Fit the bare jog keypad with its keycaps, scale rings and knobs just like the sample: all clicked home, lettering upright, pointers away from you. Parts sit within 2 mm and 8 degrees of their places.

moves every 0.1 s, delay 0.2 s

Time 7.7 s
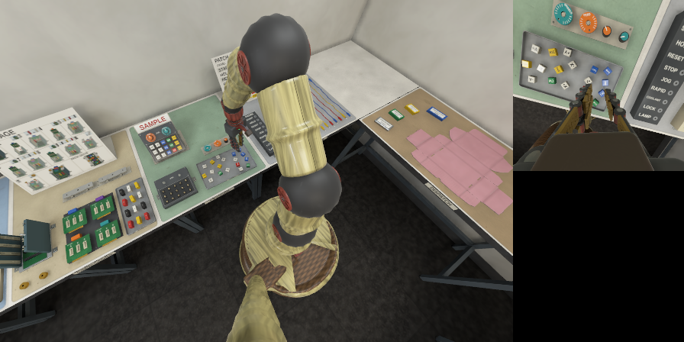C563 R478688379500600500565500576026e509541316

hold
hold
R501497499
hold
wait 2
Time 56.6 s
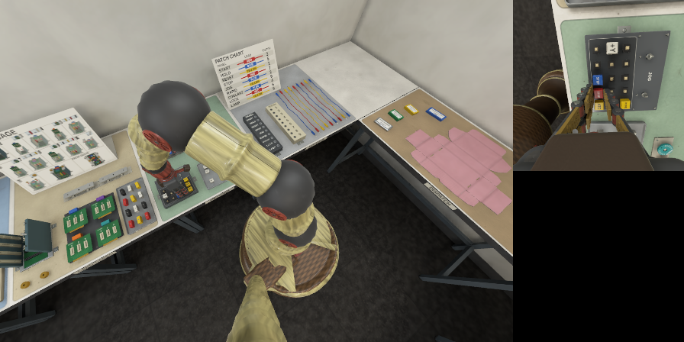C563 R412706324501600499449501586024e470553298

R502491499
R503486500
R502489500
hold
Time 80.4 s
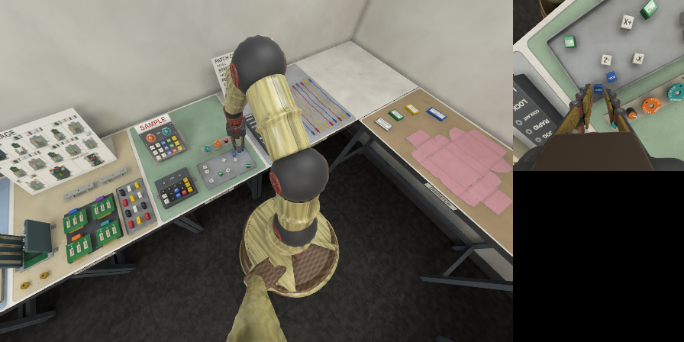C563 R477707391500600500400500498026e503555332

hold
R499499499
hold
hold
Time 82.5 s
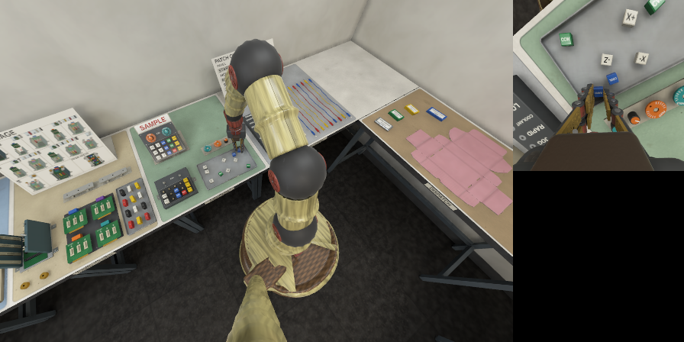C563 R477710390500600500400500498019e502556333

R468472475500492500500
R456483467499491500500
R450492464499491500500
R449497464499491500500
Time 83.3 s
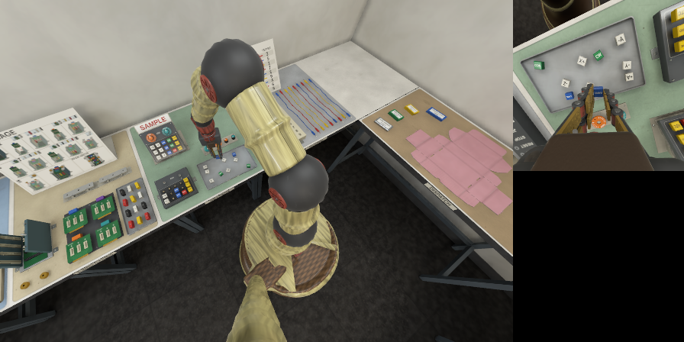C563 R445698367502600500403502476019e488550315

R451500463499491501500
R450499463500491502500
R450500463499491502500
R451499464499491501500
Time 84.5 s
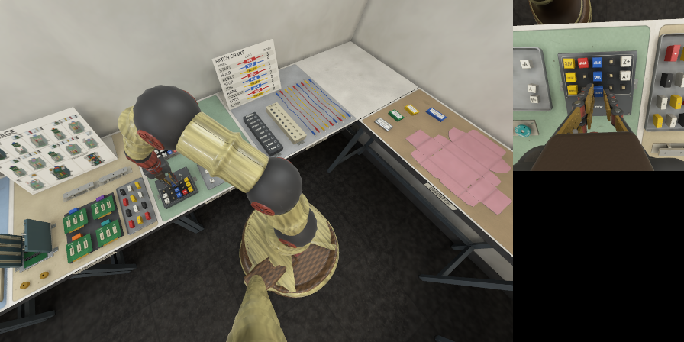C563 R398702334501600500415501448019e465558302

hold
hold
hold
R502498500
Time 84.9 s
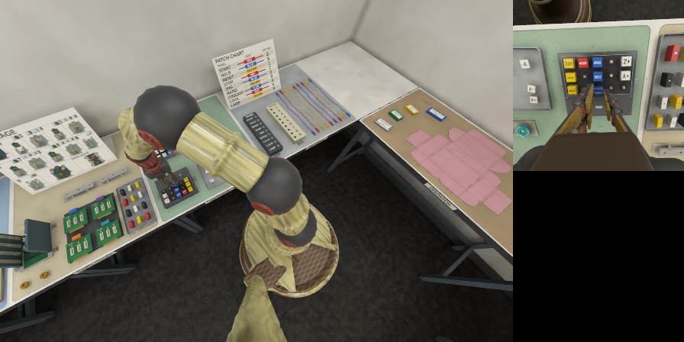C563 R398702334501600500414501448019e465558302

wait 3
R502501499
R502505499500501501500
R502507500
R501506500500501500510
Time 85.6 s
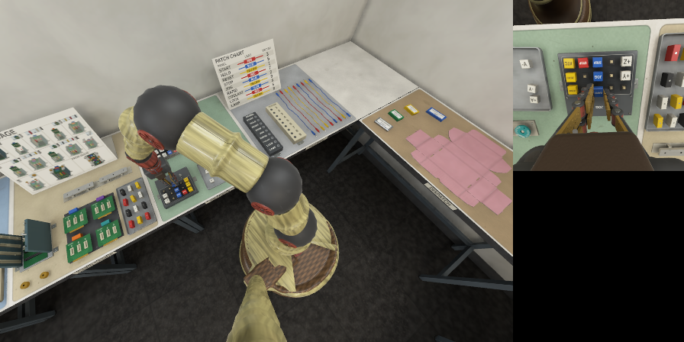C563 R398703334501600500414501448019e465559302

R501503500500500500505
hold
R502499500500500500500
hold
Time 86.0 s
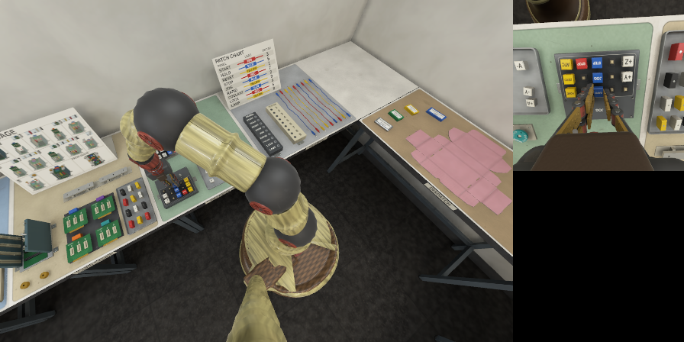C563 R398706334501600500414500449019e464560303

hold
R501497499
R502492498
R503487497
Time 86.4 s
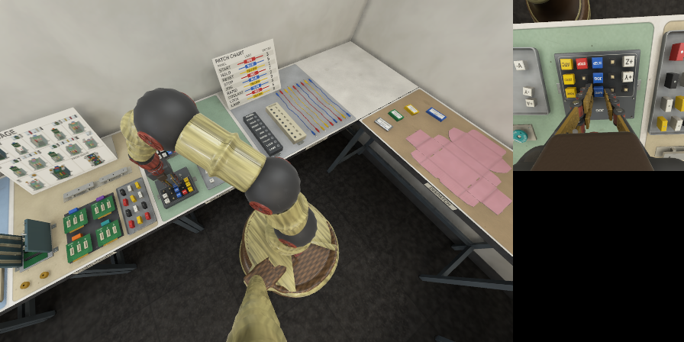C563 R398706334501600500414501449024e464560303

R503488498
hold
hold
R501499500500500500476
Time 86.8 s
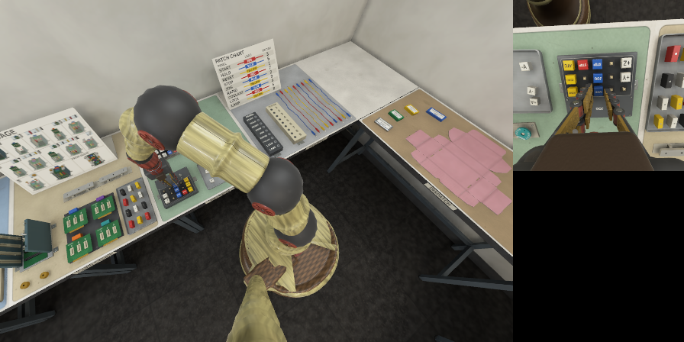C563 R398702333501600500414500449024e465558302

hold
hold
hold
hold
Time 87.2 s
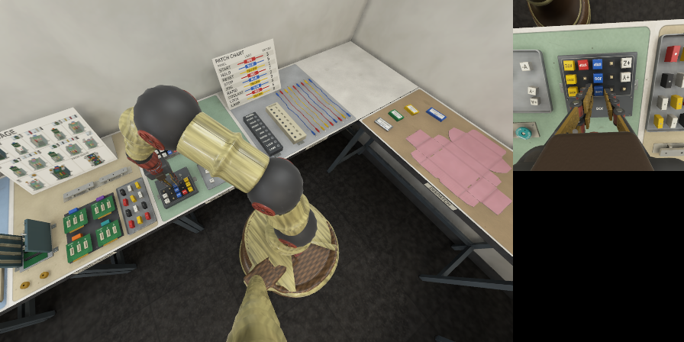C563 R399702333501600500414501449023e465558302

hold
R501499500
hold
R501499500
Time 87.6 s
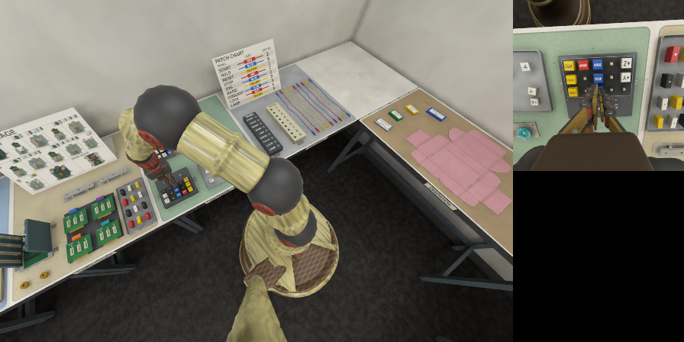C563 R399702333501600500414501449000e465558302

R501504500
R502511500
R502515499
R501514500
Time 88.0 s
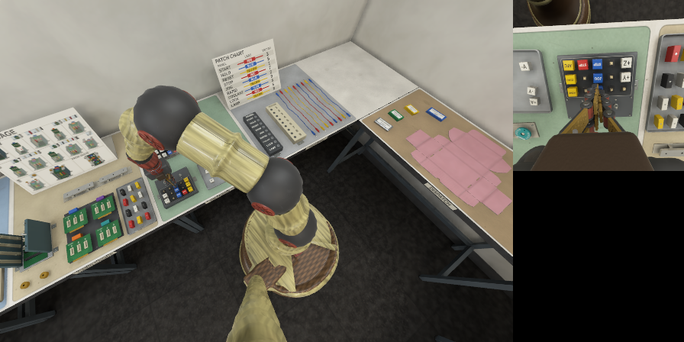C563 R398704333501600500414501449000e464559302

R501516500
hold
hold
R503501500500502500500
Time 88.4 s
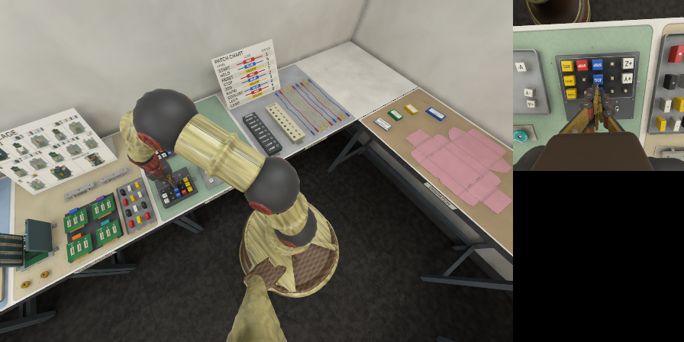C563 R396705334501600500414501449000e460561304

R507488501500505501520
R522483506500514501500
R539482511500523501500
R553489515500530500500
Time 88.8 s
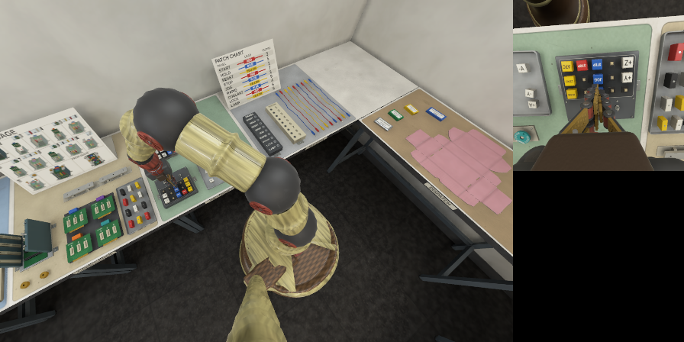C563 R400703334501600500411501454000e468556302

R557494519500535500500
R557498520500537499500
R557499520500537499500
R557500520501536499500
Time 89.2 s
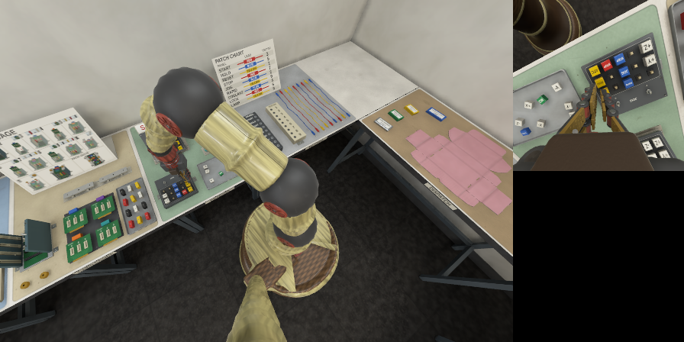C563 R421700341500600499400500500016e480550305

R557502519501536499500
R550508517500533499500
R541513514500528499500
R524515509500518499500
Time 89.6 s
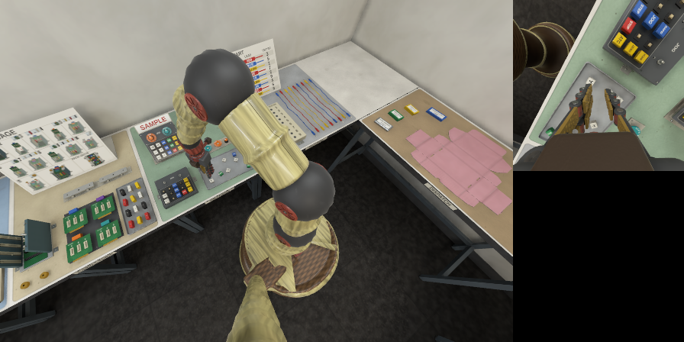C563 R445701349499600500414500552026e491546309

R509513503501509499500
R502508500501504499500
hold
R501498500
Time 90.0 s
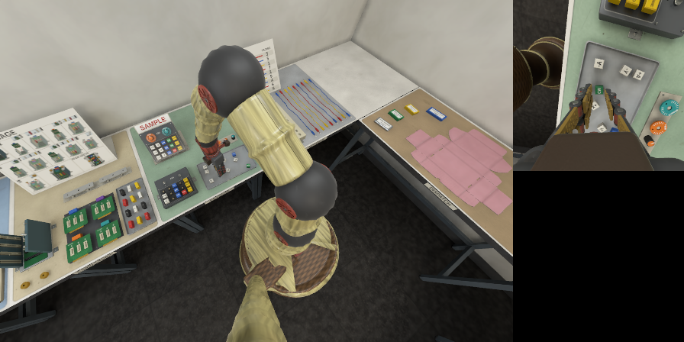C563 R454707352500600500429500571026e491549312

hold
R501499501
R501504501
R501509502
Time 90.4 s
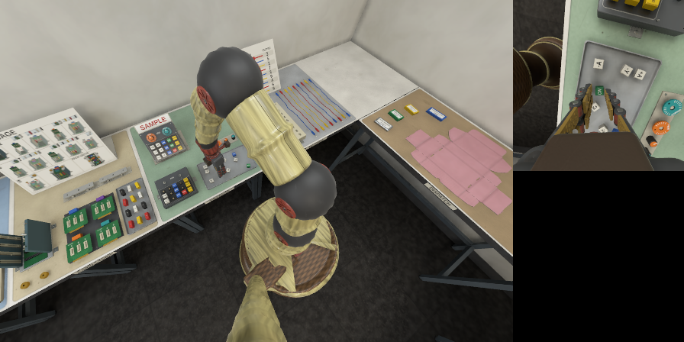C563 R454707352500600500430500571026e491549312

R501510501500501500500
R501507500500501500489
R501504500
R501500500
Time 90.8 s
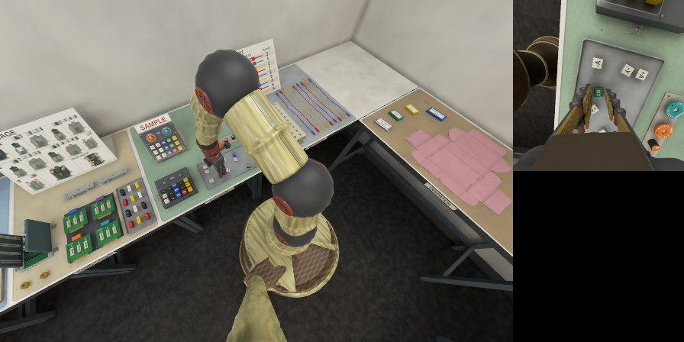C563 R454711352501600500430501572026e489552314

hold
hold
hold
hold
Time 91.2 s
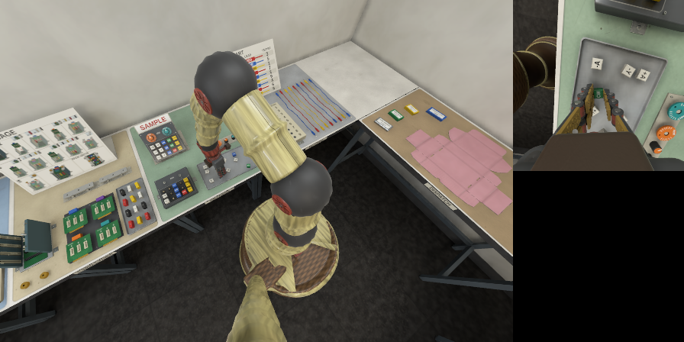C563 R453712353501600500430501572020e489552315

R502499500500500500494
R502498500
R501492500
R501486499500502500500
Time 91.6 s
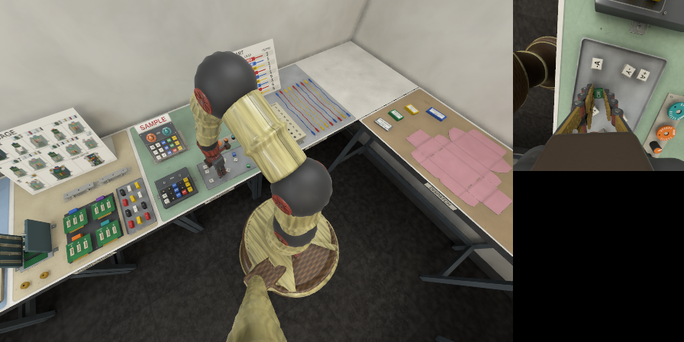C563 R454712353501600500430501571019e489552315

R500482499500512500500
R498482498500523500500
R493482497500531500500
R489483496500536500500
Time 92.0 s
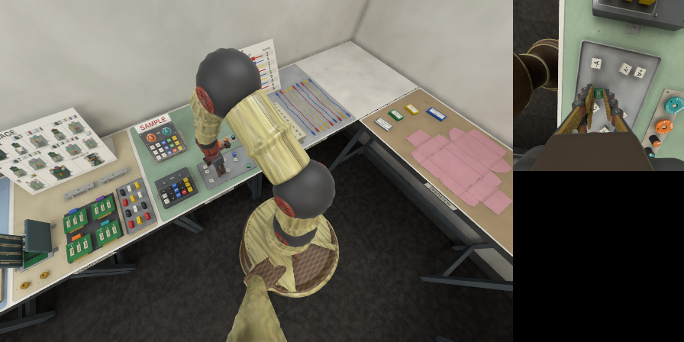C563 R453707352501600500440500580019e492548311

R484486495500538500500
R482489494499538500500
R481492493500538501500
R481493493500538501500
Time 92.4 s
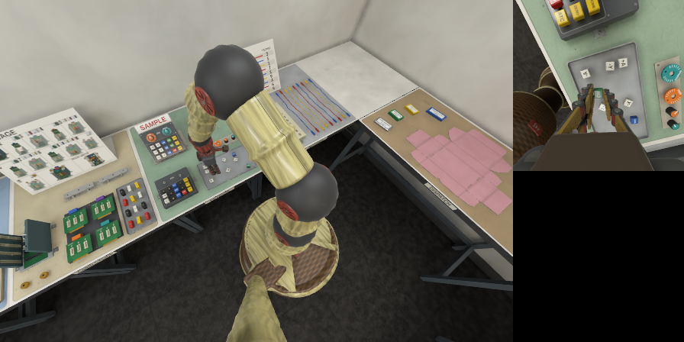C563 R447701351501600500489500599019e491546308

R481495493500538501500
R480496493500539501500
R480497493500539500500
R480498493500538500500
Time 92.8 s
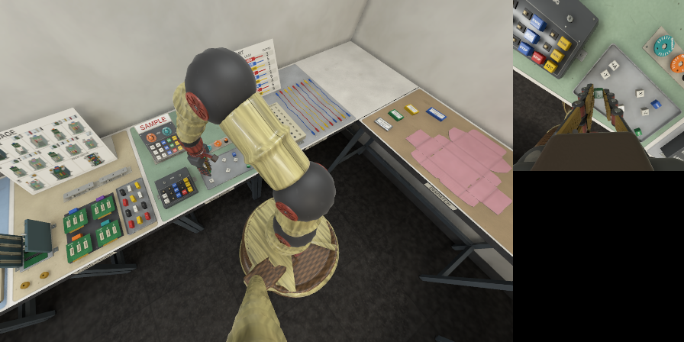C563 R438699348501600500545499589019e487547306

R480498493500538501500
R480498493500538501500
R481498493500538501500
R480499493500539501500
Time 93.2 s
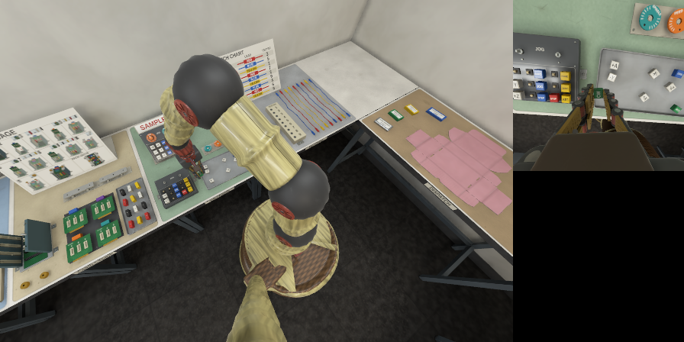C563 R429698345501600500587499550019e482549305

R480499493500539501500
R480498493500538501500
R481499493500538501500
R480499493500538501500
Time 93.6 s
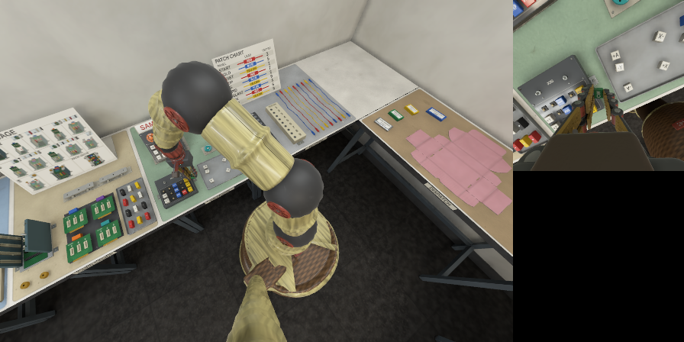C563 R420698342501600500600499494019e478551304

R480500492500538500500
R480500493500538500500
R483501494500535501500
R486502495500529501500
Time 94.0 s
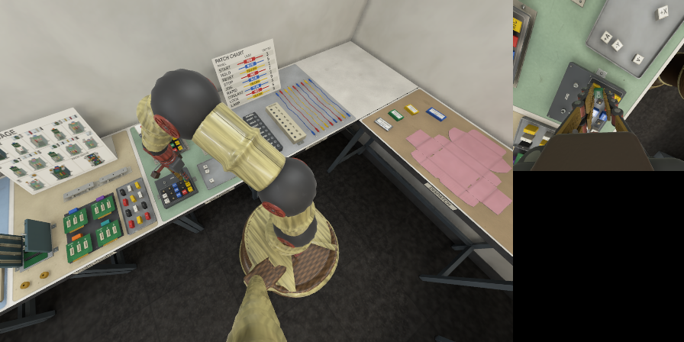C563 R410699339502600500581499441019e472554303

R492504496500519501500
R497505498500510501500
R501503500500504501500
R501500500
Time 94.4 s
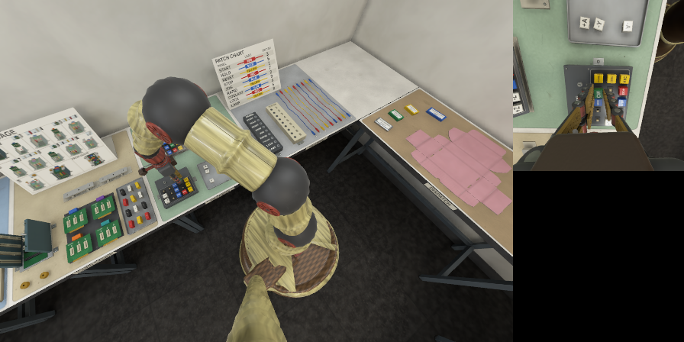C563 R405701337501600500554499416019e469556303

hold
hold
R502501500500501500500
R502505500
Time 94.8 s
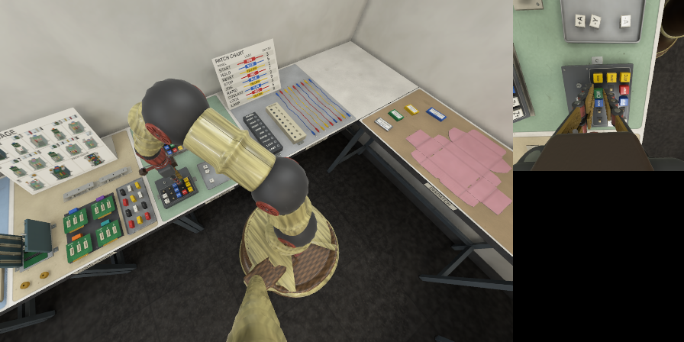C563 R405702337500600500552499414019e469556303

R502507500
R501506500500500500510
R501503500500500500505
hold
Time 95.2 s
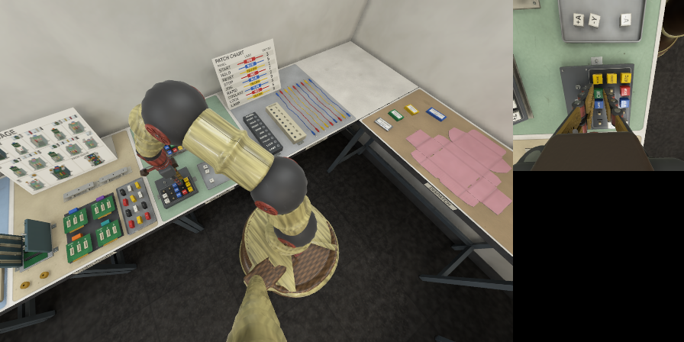C563 R405705337501600500551499414019e467558304

hold
hold
hold
R501497500
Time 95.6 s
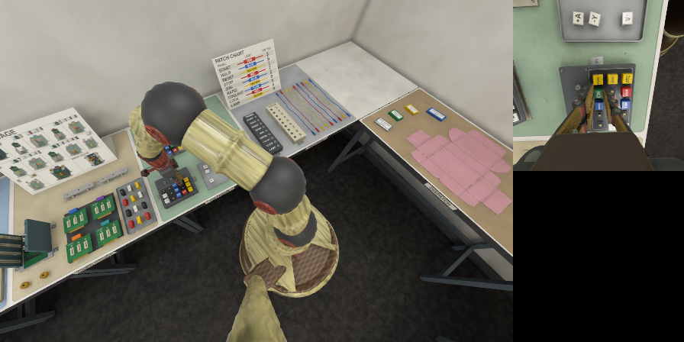C563 R405706337501600500551499414023e467558304

R501492499
R501487499500500500476
R502489500
R502495500
